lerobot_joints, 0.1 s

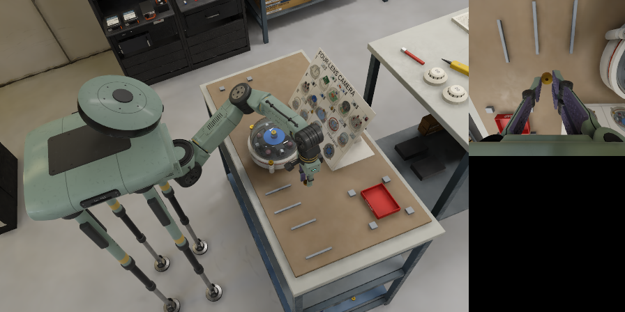R joints -25 113 75 97 -115 -101 -77, 644 -230 123, 0 0 -100, 1 100 0, 19. Torso joints 598. Base. Camera 304 -905 1312, 9 60 -80, 94 -32 -14
{"j1.pos": -24.6, "j2.pos": 112.6, "j3.pos": 74.7, "j4.pos": 96.8, "j5.pos": -114.8, "j6.pos": -101.2, "j7.pos": -77.0, "grip.pos": 16, "t1.pos": 597.8, "forward.pos": 0.0, "left.pos": 0.0, "turn_left.pos": 0.0}

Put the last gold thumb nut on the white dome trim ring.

{"j1.pos": -31.0, "j2.pos": 112.2, "j3.pos": 72.3, "j4.pos": 96.4, "j5.pos": -114.7, "j6.pos": -103.5, "j7.pos": -70.7, "grip.pos": 8, "t1.pos": 597.2, "forward.pos": 0.0, "left.pos": 0.1, "turn_left.pos": 0.0}
